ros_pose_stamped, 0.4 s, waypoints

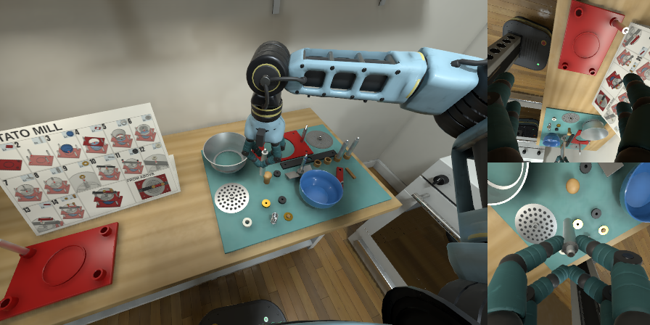R 439 -112 1055, 0 -3 -100, -43 -90 2, 9, tips 18 -11 131, 19 14 131, -19 4 128, -19 -6 128. L 248 473 1161, 8 -22 -97, 93 36 0, 112, tips 19 66 131, 19 -66 131, -19 -66 131, -19 66 131. Base. Camera 129 -11 1412, 64 -11 -76, -16 -99 0
right_pose: {position: {x: 0.4390, y: -0.1122, z: 1.0548}, orientation: {x: 0.975, y: -0.221, z: 0.004, w: 0.014}}
right_gripper: {position: 0.0090}
right_thumb: {thumb_x: 0.0185, thumb_y: -0.0112, thumb_z: 0.1306}
right_index: {index_x: 0.0186, index_y: 0.0140, index_z: 0.1315}
right_middle: {middle_x: -0.0186, middle_y: 0.0043, middle_z: 0.1276}
right_ring: {ring_x: -0.0186, ring_y: -0.0056, ring_z: 0.1280}
left_pose: {position: {x: 0.2477, y: 0.4733, z: 1.1613}, orientation: {x: 0.560, y: 0.820, z: -0.068, w: 0.098}}
left_gripper: {position: 0.1117}
left_thumb: {thumb_x: 0.0186, thumb_y: 0.0661, thumb_z: 0.1311}
left_index: {index_x: 0.0186, index_y: -0.0661, index_z: 0.1310}
left_middle: {middle_x: -0.0186, middle_y: -0.0661, middle_z: 0.1310}
left_ring: {ring_x: -0.0186, ring_y: 0.0661, ring_z: 0.1310}
base: {forward: 0.0000, left: 0.0000, turn_left: 0.000}

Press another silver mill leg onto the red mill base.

right_pose: {position: {x: 0.3890, y: 0.0140, z: 1.0376}, orientation: {x: 0.998, y: -0.057, z: 0.004, w: 0.016}}
right_gripper: {position: 0.0000}
right_thumb: {thumb_x: 0.0185, thumb_y: 0.0098, thumb_z: 0.1196}
right_index: {index_x: 0.0176, index_y: -0.0210, index_z: 0.1095}
right_middle: {middle_x: -0.0186, middle_y: -0.0177, middle_z: 0.1126}
right_ring: {ring_x: -0.0186, ring_y: 0.0174, ring_z: 0.1130}
left_pose: {position: {x: 0.2476, y: 0.4733, z: 1.1613}, orientation: {x: 0.560, y: 0.820, z: -0.068, w: 0.098}}
